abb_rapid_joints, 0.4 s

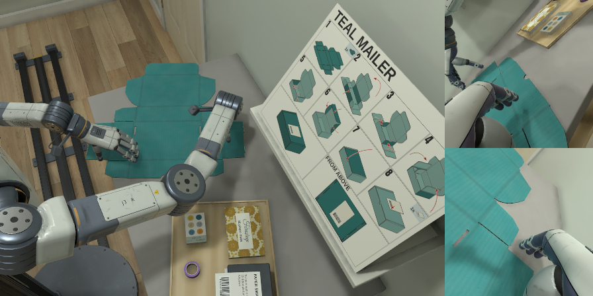R joints 66 14 -73 46 72 -51 -23, 718 -83 37, 0 -15 -99, 66 75 -11, 96, tips 15 -12 123, 21 106 124, 4 106 125, -13 107 122, -28 104 102. L joints 5 38 -43 131 25 -58 9, 371 56 41, 12 -13 -98, -65 74 -18, 96, tips 15 12 123, 21 -106 124, 4 -106 126, -13 -107 122, -28 -104 102. Torso joints 746. Base. Camera 170 -659 1096, 37 41 -83, 74 -67 0
T_ROB_R: MoveAbsJ [66.2,13.5,-72.7,45.5,72.1,-51.0,-23.2], vmax, fine, tool0;
T_ROB_R: g_MoveTo 96.0;
T_ROB_R: Set_thumb [15.1,-11.8,122.8];
T_ROB_R: Set_index [21.1,105.7,124.2];
T_ROB_R: Set_middle [3.7,105.8,125.1];
T_ROB_R: Set_ring [-12.5,106.7,121.6];
T_ROB_R: Set_little [-28.1,104.4,102.2];
T_ROB_L: MoveAbsJ [5.2,38.1,-42.9,130.7,25.0,-57.5,8.9], vmax, fine, tool0;
T_ROB_L: g_MoveTo 96.0;
T_ROB_L: Set_thumb [15.1,12.3,123.0];
T_ROB_L: Set_index [21.1,-105.7,124.2];
T_ROB_L: Set_middle [4.0,-106.3,125.5];
T_ROB_L: Set_ring [-12.5,-106.9,121.5];
T_ROB_L: Set_little [-28.1,-104.4,102.2];
Set_torso [746.4];
Set_base [0.0,0.0,0.0];

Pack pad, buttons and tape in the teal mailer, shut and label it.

T_ROB_R: MoveAbsJ [65.7,13.0,-72.5,44.3,72.1,-50.3,-24.4], vmax, fine, tool0;
T_ROB_R: Set_thumb [15.2,-11.9,122.8];
T_ROB_R: Set_middle [3.8,105.1,125.1];
T_ROB_L: MoveAbsJ [4.7,38.1,-43.1,129.9,24.9,-56.4,8.7], vmax, fine, tool0;
T_ROB_L: Set_thumb [15.0,12.0,123.1];
T_ROB_L: Set_middle [4.2,-105.6,125.6];
